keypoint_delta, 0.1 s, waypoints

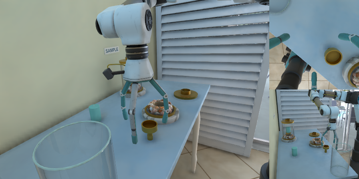R 2 258 407, 0 100 0, 28 0 96, 134, tips 0 -73 200, 63 36 200, -64 37 200. Base. Camera 370, -2 33 94, 100 7 0

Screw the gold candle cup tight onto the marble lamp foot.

R500496502498500496502500504t500500500i500500500m500500500 B500500500
